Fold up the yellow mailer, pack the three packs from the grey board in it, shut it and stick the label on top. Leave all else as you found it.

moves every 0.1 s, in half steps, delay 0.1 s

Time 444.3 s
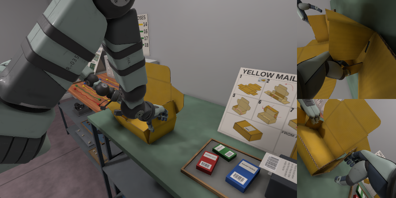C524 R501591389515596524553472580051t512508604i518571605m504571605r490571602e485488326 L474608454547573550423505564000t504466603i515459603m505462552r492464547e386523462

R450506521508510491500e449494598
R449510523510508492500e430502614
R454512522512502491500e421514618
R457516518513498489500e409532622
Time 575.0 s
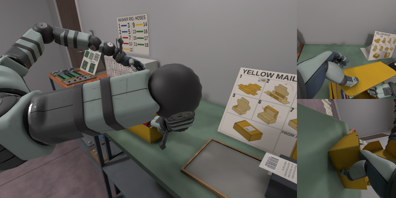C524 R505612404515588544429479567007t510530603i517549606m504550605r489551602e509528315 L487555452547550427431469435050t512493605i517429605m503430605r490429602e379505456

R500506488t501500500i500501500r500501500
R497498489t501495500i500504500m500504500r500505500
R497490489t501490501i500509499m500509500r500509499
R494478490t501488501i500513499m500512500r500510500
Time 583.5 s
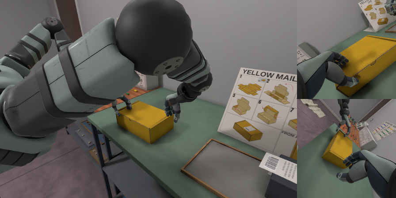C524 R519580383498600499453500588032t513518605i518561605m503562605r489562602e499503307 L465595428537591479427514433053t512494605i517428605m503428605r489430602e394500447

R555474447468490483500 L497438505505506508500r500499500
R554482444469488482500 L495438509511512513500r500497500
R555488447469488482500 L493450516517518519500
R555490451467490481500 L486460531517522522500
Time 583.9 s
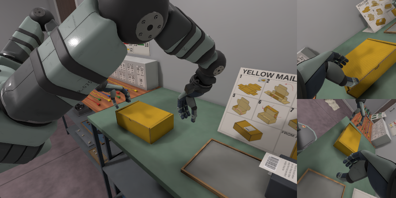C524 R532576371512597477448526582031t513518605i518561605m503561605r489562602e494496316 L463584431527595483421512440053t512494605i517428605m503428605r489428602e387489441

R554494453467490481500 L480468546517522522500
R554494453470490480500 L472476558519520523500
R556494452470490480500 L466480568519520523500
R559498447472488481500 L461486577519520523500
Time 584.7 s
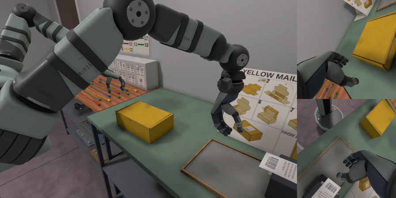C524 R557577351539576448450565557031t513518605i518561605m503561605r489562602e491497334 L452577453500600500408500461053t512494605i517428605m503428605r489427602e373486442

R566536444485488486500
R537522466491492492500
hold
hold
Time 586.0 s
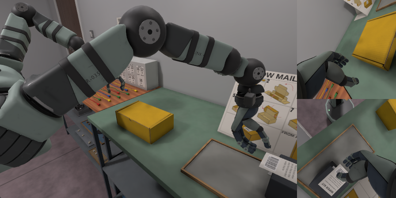C524 R569582342548568445451573548031t513518605i518561605m503561605r489562602e496506337 L452577452500600500408500461053t512494605i517428605m503428605r489427602e373486442

B506493507
B512486515
B513483518
B508489511
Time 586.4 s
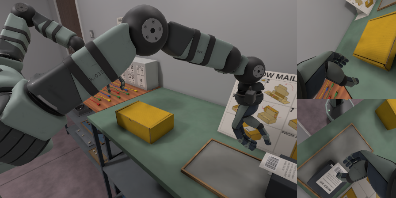C524 R571582345550568446451574547031t513518605i518561605m503561605r489562602e499506338 L453577453500600500409500459053t512494605i517428605m503428605r489427602e375486441

hold
hold
hold
hold
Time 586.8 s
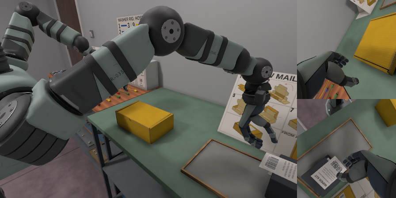C524 R576583347550568447449573546031t513518605i518561605m503561605r489562602e503505340 L456577453499600500410499457053t512494605i517428605m503428605r489427602e376486440

hold
hold
hold
hold
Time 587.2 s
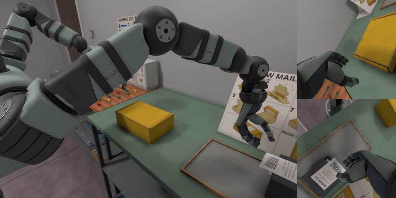C524 R576583348550568447449573545031t513518605i518561605m503561605r489562602e503506340 L455577454499600500410499457053t512494605i517428605m503428605r489427602e376486440

hold
hold
R503538499504502500500
R509574497509502501500
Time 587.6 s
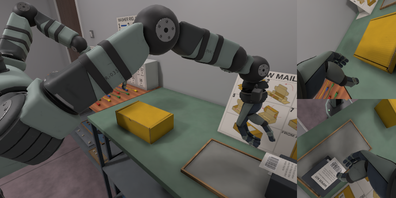C524 R575582347551568447450573546031t513518605i518561605m503561605r489562602e503506340 L455577453500600500410500457053t512494605i517428605m503428605r489427602e376486440

R510574492507502500500
R509546489506502499500
R509522487
R508506484
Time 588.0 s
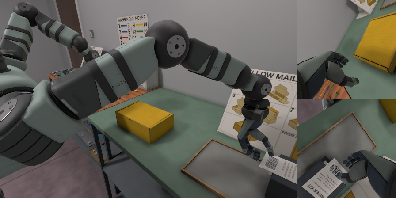C524 R578596346549571449450571550031t513518605i518561605m503561605r489562602e508513337 L455577454499600500410499457053t512494605i517428605m503428605r489427602e376486440

R505498489
R501498496
hold
hold
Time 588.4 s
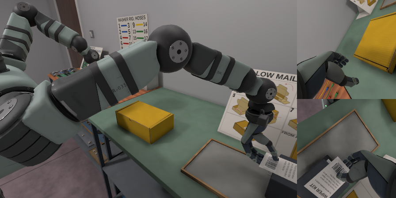C524 R579597344549571449450571550031t513518605i518561605m503561605r489562602e508514337 L455577453500600500410500457053t512494605i517428605m503428605r489427602e376486440

Rt500502500i500499500m500498500r500498500
Rt500505500i500496500m500495500r500495500
Rt500505500i500496500r500495500
Rt500505500i500496500m500495500r500495500
Rt500505500i500496500m500495500r500495500
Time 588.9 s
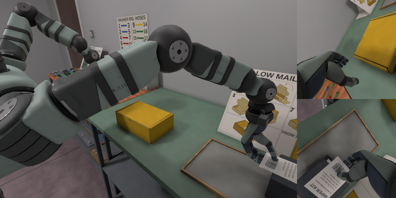C524 R579597344549571449450571550024t513521605i518558605m504557605r489558602e508514337 L455577454500600500410500457053t512494605i517428605m503428605r489427602e376486440

Rt500505500i500496500m500495500r500495500
Rt500505500i500496500m500495500r500495500
Rt499505500i500496500m500495500r500495500
Rt499505500i500496500m500495500r500495500
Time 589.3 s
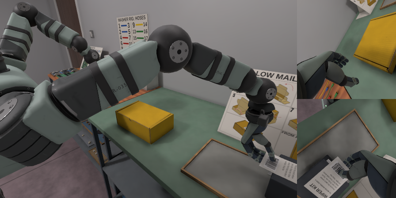C524 R579597344549571449450571550013t513527605i518554605m504551605r489552602e508514337 L455577454499600500410500457053t512494605i517428605m503428605r489427602e376486440

Rt500505500i500495500m500495500r500494500
Rt500506500i500495500m500495500r500494500
Rt500506500i500495500m500495500r500495500
Rt500501500i500495500
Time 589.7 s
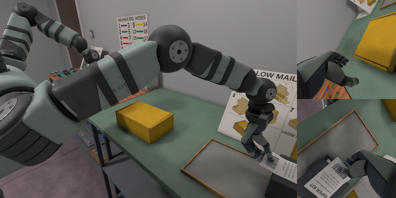C524 R579597345549571449450571550002t513532605i518548605m503546606r489544602e508514337 L455577454500600500410500457053t512494605i517428605m503428605r489427602e376486440

Rt500500499i500495500m500498499
Rt501508497i500498499m500498498r500496500
Rt501516495i499496498m500497498
Rt502521492i499494496m500496498
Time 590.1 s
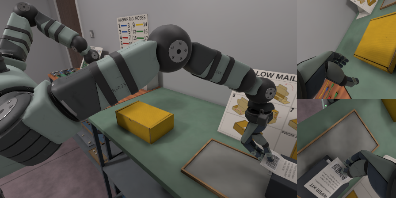C524 R579596345549571449450571550000t513533605i518545606m503544605r489541603e508514337 L455577454500600500410500457053t512494605i517428605m503428605r489427602e376486440

Rt502519493i499493497m500495498
Ri500492496m501494497
hold
hold
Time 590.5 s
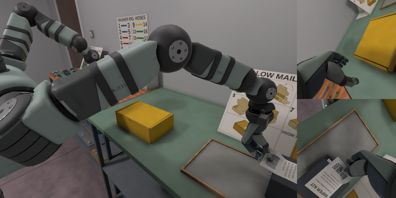C524 R579596344550570449451571550000t512535605i518545605m503545606r489539603e508514337 L455577453500600500410500457053t512494605i517428605m503428605r489427602e376486440

Ri499492497
hold
hold
hold
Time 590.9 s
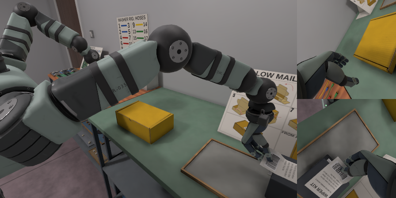C524 R579596344550570449451571550000t513536605i518545605m504545606r489539603e508514337 L455577453499600500410500457053t512494605i517428605m503428605r489427602e376486440

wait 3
R496498499
R501480496
R504458491
R510446485
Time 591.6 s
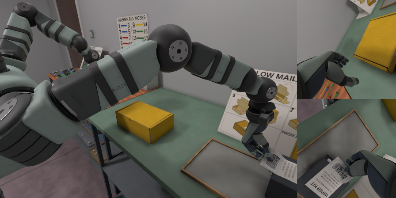C524 R580595344550571449450571550000t513536605i518545605m504545606r489539603e508514337 L455577454499600500410500457053t512494605i517428605m503428605r489427602e376486440

R514442483
R516446479
R517448478
R518446476
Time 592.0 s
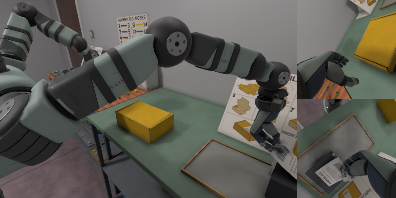C524 R583583340550571450450571550000t513537604i518545605m504545606r489539603e508510334 L455577454500600500410500457053t512494605i517428605m503428605r489427602e376486440

R518446476
R514454483500508500500t501515494m500493497
R505466492500516500500
R495478504500526500500
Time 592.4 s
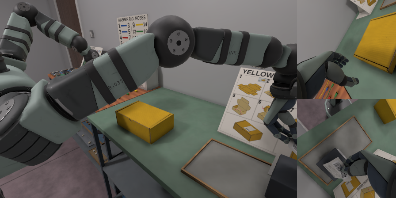C524 R587574337548571449451571551000t513536604i518545605m504544605r489539603e508511332 L455577453500600500410500457053t512494605i517428605m503428605r489427602e376486440

R486482515499534497500
R475486524498540499500
R468486531500542500500
R460488536500540500500
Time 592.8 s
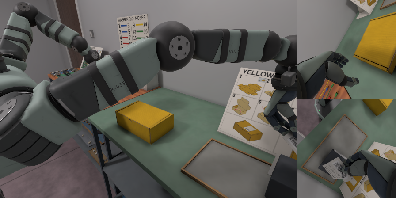C524 R585570339536570439464571561000t513536605i518545605m504544605r489539602e509513335 L455577453499600500410500457053t512494605i517428605m503428605r489427602e376486440

R456490538500540500500
R452490545500540500500
R450492548500540500500e485498531
R446494551500540500500e485498531
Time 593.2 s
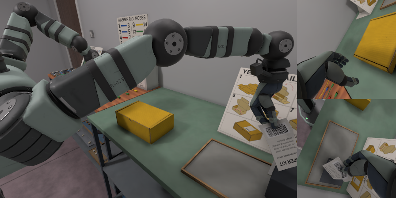C524 R576568347517571431483571569000t513536605i518545605m504544605r489539602e506511340 L455577453499600500410500457053t512494605i517428605m503428605r489427602e376486440

R444494549500540500500e483496530
R443494551500540500500e483494527
R443494551500540500500e483496527
R443496551502540501500e485500526
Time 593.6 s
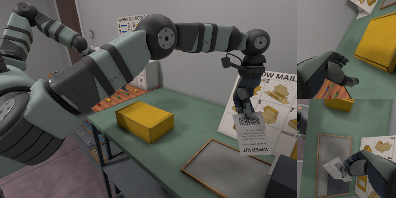C524 R565567357496570429504571570000t513536605i518545605m504544605r489539602e502509345 L455577454499600500410500457053t512494605i517428605m503428605r489427602e376486440

R444496549503540499500e486502525
R449498546500542500500e488504523
R451498542500540500500e488506523
R453498539500540500500
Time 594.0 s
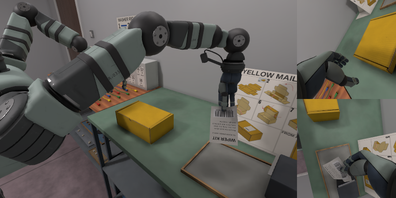C524 R552566369473570434527571565000t513536605i518545605m504544605r489539602e498507350 L455577454500600500410500457053t512494605i517428605m503428605r489427602e376486440

R454500537500540500500
R457500537500540500500
R458500535502540501500
R457500534502540501500
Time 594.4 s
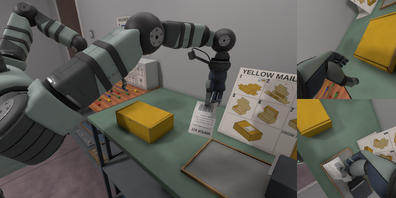C524 R543567377458571443542571557000t513536605i518545605m504544605r489539602e496507353 L455577454500600500410500457053t512494605i517428605m503428605r489427602e376486440

R455500535500540500500
R455500535500540500500
R457500534500540500500e494492498
R456500531500540500500e496482488
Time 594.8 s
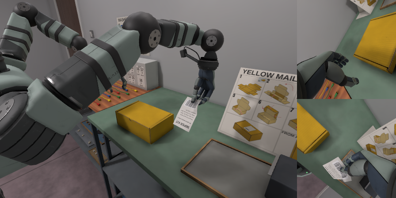C524 R534567385444571457557571542000t513536605i518545605m504544605r489539602e494507354 L455577454500600500410500457053t512494605i517428605m503428605r489427602e376486440

R456498531500540500500e497482486
R455500533500540500500e502486487
R457500534502542501500e502486487
R455500535502542501500e503488485
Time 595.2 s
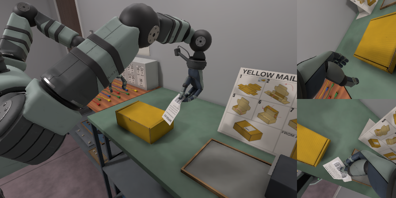C524 R524567394433571478567571522000t513536605i518545605m504544605r489539602e494502350 L455577454500600500410500457053t512494605i517428605m503428605r489427602e376486440

R455500533500540500500e502490487
R455500533500540500500e499490490
R455502533500542500500e501494491
R454500534500542500500
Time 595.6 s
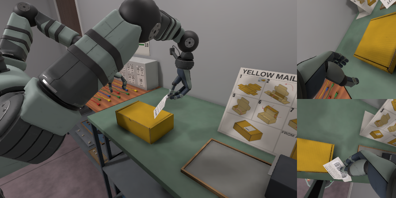C524 R515567402429571498571571502000t513536605i518545605m504544605r489539602e494499346 L455577454500600500410500457053t512494605i517428605m503428605r489427602e376486440

R454500534500540500500
R455502533500540500500e502502501
R454502534500540500500
R454502534500542500500
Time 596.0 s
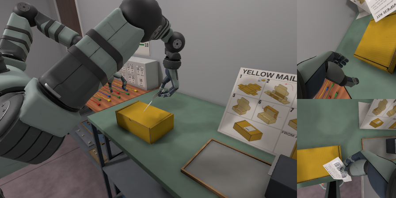C524 R506567411432571518569570481000t513536605i518545605m504544605r489539602e495499346 L455577454500600500410500457053t512494605i517428605m503428605r489427602e376486440

R452502533500542500500
R452502533500540500500e494502513
R454502534500540500500e489500517
R454502534500540500500
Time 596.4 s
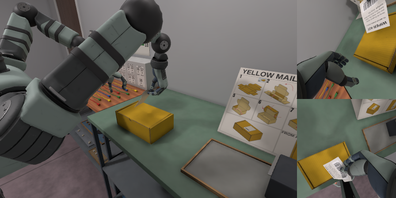C524 R496568419440571537560570462000t513536605i518545605m504544605r489539602e494500348 L455577454500600500410500457053t512494605i517428605m503428605r489427602e376486440

R456502531500538500500
R471502519500524500500
R488500507502510501500
hold
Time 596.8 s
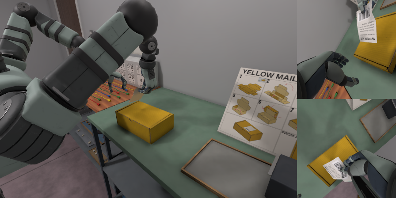C524 R489568425450571549551570451000t513536605i518545605m504544605r489539602e493501350 L455577454500600500410500457053t512494605i517428605m503428605r489427602e376486440

hold
hold
hold
R499500494
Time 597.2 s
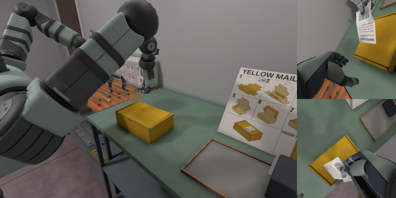C524 R489568425450570550550571451000t513536605i518545605m504544605r489539602e493501350 L455577454500600500410500457053t512494605i517428605m503428605r489427602e376486440

R502500494
hold
hold
hold
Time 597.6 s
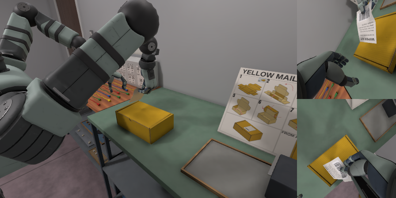C524 R490568425450570550550571451000t513536605i518545605m504544605r489539602e494501350 L455577454500600500410500457053t512494605i517428605m503428605r489427602e376486440

R496528499498500499500 Lt501499500i500502500m500502500r500502500
R497554501 L504498493t501496500i500506500m500505500r500505500
R498564499 L533502471
R502554497 L565504447500498500500t500496500i500505500m500505500r500505500
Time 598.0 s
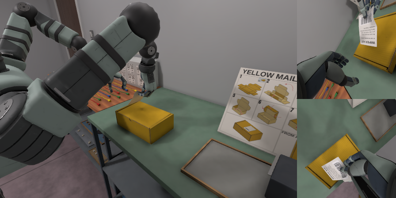C524 R489574425450571549551570450000t513536605i518545605m504544605r489539602e495504351 L455577453500600500410500457051t513493605i517430605m503430605r489429602e376486440

R510544488 L582508432t500496500
R518536480 L583512430500496500500t500498500m500501500
R517534478 L576520435t500490499i500506500m500503499
R513534480 L566526443501496498500t500498500i501500500m500501500
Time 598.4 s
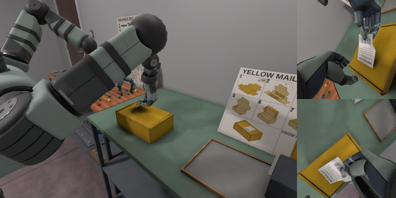C524 R491584424450571549550570450000t513536605i518545605m504544605r489539602e498509351 L470579442499600500410499456041t513488605i517435605m503434606r489434602e394485433

R510536485 L547532457i500499500
R510534488 L530538469499498497500m500499500
R504522493 L515550484
L505556492t500501500
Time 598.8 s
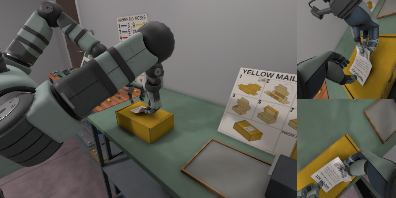C524 R494592420450571550551571450000t513536605i518545605m504544605r489539602e502513349 L482587432500600500411500454038t513486605i518435605m503435605r489434602e410491428

L499538497
L498514499500500500500
hold
hold
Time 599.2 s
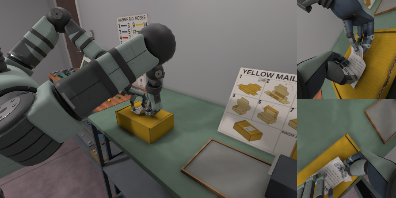C524 R494592421450571549551571450000t513536605i518545605m504544605r489539602e502513349 L482594432500600500411500454039t513486605i517435605m503435605r489434602e413494429

hold
hold
hold
hold
R497498501
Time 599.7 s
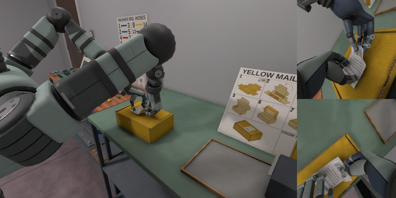C524 R494592421450571550551571450000t513536605i518545605m504544605r489539602e502513349 L482593432500600500411500454039t513487605i517435605m503435605r489434602e413494429

hold
hold
hold
L498500499
L498506499
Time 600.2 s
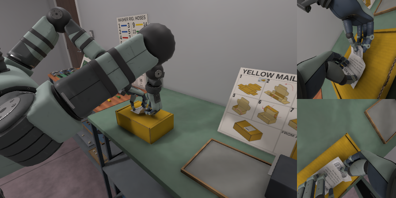C524 R494592421450571549551571450000t513536605i518545605m504544605r489539602e502513349 L482593432500600500411500454039t513487605i517435605m503435605r489434602e413494429

L497510498
Rt500515494i499491496m500495497 L497512498
L498512499
L498512499
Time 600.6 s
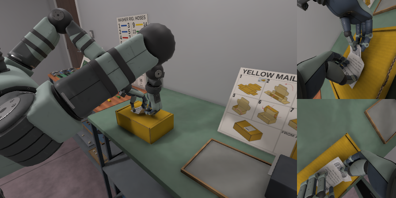C524 R494592421450571549551571450000t513536605i518545605m504544605r489539602e502513349 L482595432501600500411500454039t513487605i517435605m503435605r489434602e414495429

L497512498
Li500498501
hold
Li501497501
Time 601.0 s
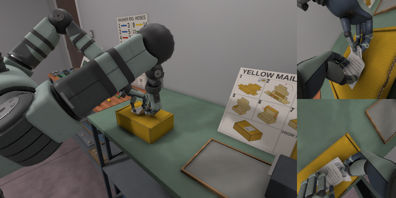C524 R494592421450571549551571450000t513536605i518545605m503543605r489539602e502513349 L483595432502600500411502454038t513487605i517437605m503435605r489434602e415495429

Li501496501
hold
hold
Rt500508497i500496498m500498499 Li500495501
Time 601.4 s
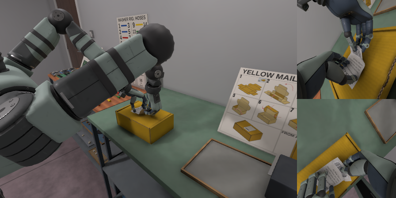C524 R494592421450571549551570450000t513536605i518545605m503543605r489539602e502513349 L483595432502600500411502454038t513487605i518436605m503435605r489434602e415495429

Rt500499500i500499500m500499500
Ri500501500m500501500r500501500 Li500494501
Rt500499500
Ri500501500m500501500r500502500
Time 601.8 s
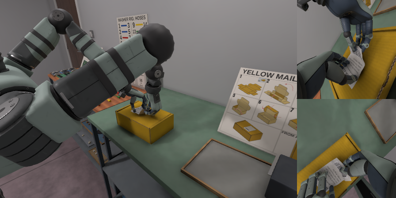C524 R494592421450571549551570450000t513534605i518547605m503545606r489539602e502513349 L483595432502600500411502454038t513487605i518436605m503435605r489434602e415495429

Rt500499500m500501500r500502500
Rt500495500i500504499m500505499r500506500 Li500494501
Rt500492500i500508499m500507499r500510500
Ri499509499 Li501493500m500500501
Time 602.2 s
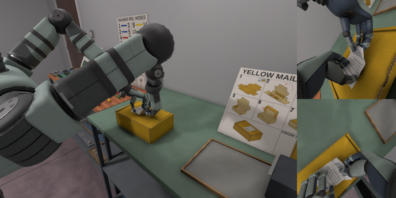C524 R494592421450571550551571450007t513531605i518552605m503550605r489545602e502513349 L483595432502600500411502454039t513487605i517436606m503434605r489434602e415495429

Ri499507500r500508500
hold
Ri500500501m500499500 Li500495500
Ri501496500 Lm500499500
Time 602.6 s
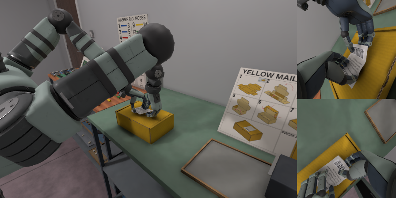C524 R494592421450571550551571450017t513527605i517558605m503553605r489553602e502513349 L483595432502600500411502454041t513487605i518432605m503435605r489434602e415495429

Ri501495500 Li500498500
R503500495i500495500
R508500491 Li499499500m500499501
R514498485i500497500 Li499500500
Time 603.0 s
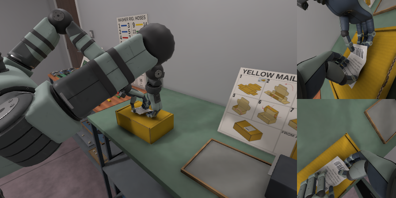C524 R495592420450571550551571450014t513526605i518553606m503552605r489553602e502513348 L483596432502600500411501454041t513487605i518431605m503435605r489434602e415495429

R518498480i500499500
R521498475500498500500 L496510499i499501501
R525496473
R533492467 Li499502500
